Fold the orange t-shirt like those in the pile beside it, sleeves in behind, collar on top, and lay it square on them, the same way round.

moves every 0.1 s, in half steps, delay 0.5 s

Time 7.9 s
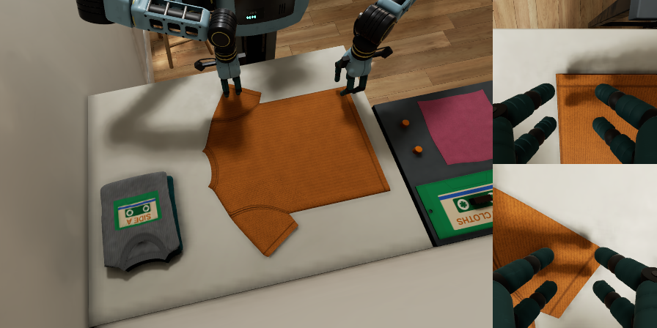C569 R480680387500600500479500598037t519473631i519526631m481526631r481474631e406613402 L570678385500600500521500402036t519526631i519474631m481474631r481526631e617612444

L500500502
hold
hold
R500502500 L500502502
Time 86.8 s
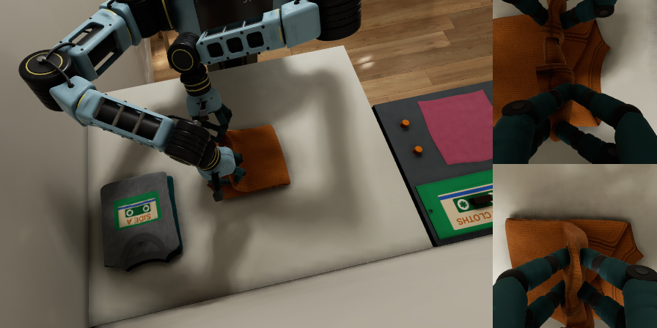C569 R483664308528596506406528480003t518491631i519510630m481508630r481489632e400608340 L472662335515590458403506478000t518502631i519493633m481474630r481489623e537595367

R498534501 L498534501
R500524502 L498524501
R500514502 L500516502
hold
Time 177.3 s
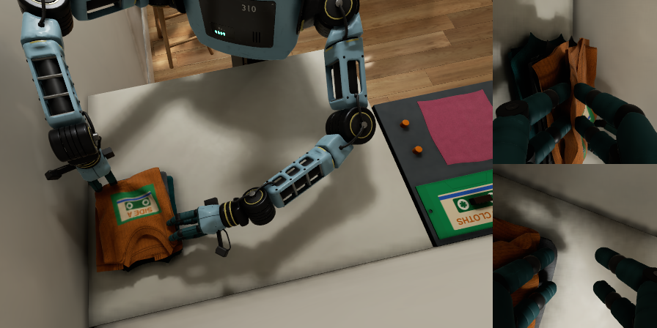C569 R394671311471596502448482584037t519474631i519526631m481526631r481473631e389601382 L449670274406526479475403494000t519505632i519489633m481490632r481506633e559653336

R504476509490504498500
R504480507490504498500
R505484505487504495500
R505486503485504492500
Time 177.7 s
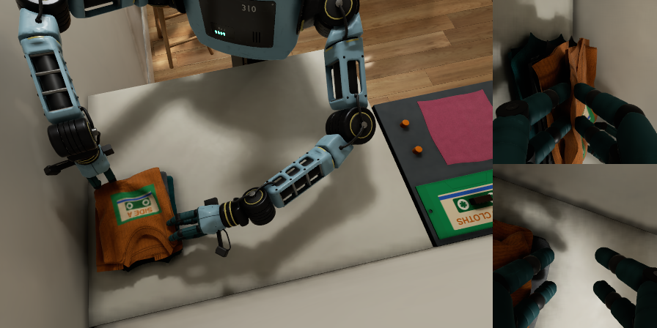C569 R394670313472596501451484586037t519474631i519526631m481526631r481473631e387600385 L449670274406526479475403494000t519505632i519489633m481490632r481506633e559653336

R504488501482504491500
R504490499482504491500
R505492497480504491500
R507492496482504491500
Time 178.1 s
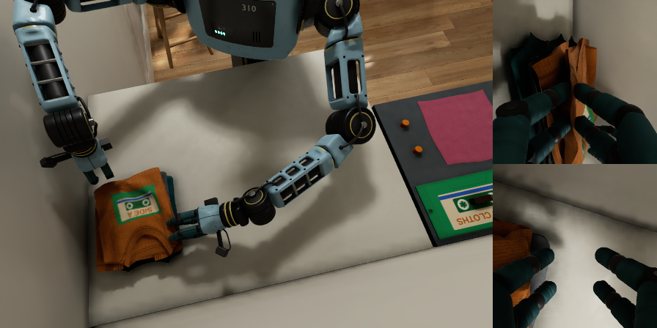C569 R394667315473596497452489587037t519474631i519526631m481526631r481473631e386597388 L449670274406526479475403494000t519505632i519489633m481490632r481506633e559653336

R508494494480504491500
R508494492482504491500
R509494490480504491500
R509494488482504491500
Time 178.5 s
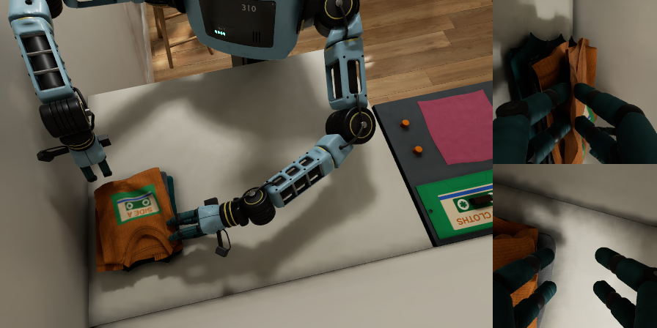C569 R395665315477597489454499589037t519474631i519526631m481526631r481473631e383597392 L449669274406526479475403494000t519505632i519489633m481490632r481506633e559653336

R509496488483504492500
R507498489485504492500
R506498491487502495500
R506498493491502496500
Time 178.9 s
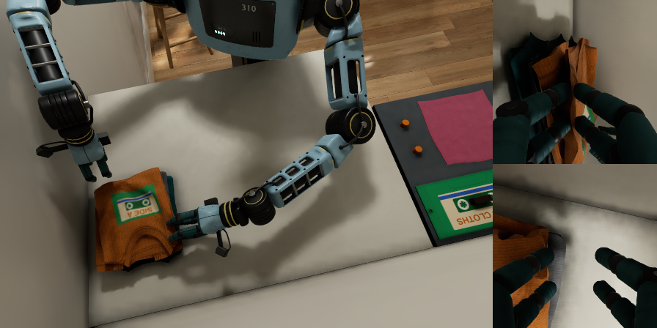C569 R396664313481596479456511589037t519474631i519526631m481526631r481473631e380598396 L449670274406526479475403494000t519505632i519489633m481490632r481506633e559653336

hold
hold
R502500500498500500500
hold
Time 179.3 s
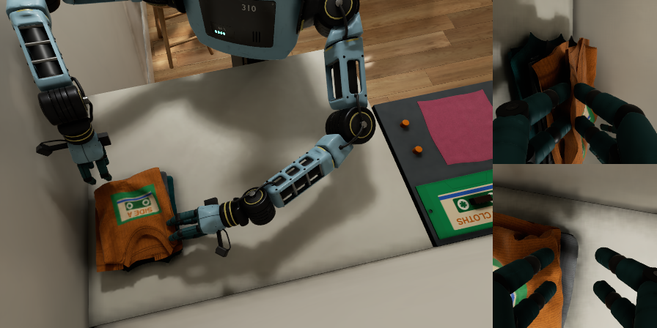C569 R397663311485594471459521589037t519474631i519526631m481526631r481473631e378599398 L449670274406526479475403494000t519505632i519489633m481490632r481506633e559653336

hold
hold
R502498499
R503496495502500500500
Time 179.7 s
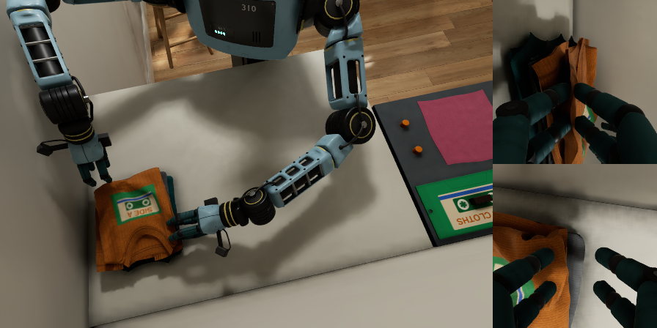C569 R398663310487593467460525588037t519474631i519526631m481526631r481473631e378599399 L449670274406526479475403494000t519505632i519489633m481490632r481506633e559653336

R507496489504500499500
R510494486506498500500
R513496483508498500500
R513494481509498498500
R514494479509500498500
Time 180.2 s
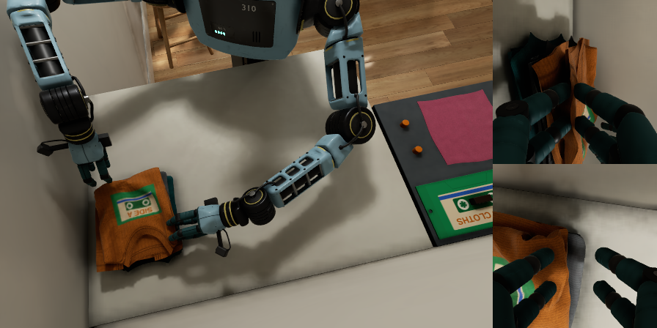C569 R398664309487593466460526588037t519474631i519526631m481526631r481473631e378599399 L449670274406526479475403494000t519505632i519489633m481490632r481506633e559653336

R513496481509500498500
R512498484511498499500
R509498488511498499500
R506498491508498500500
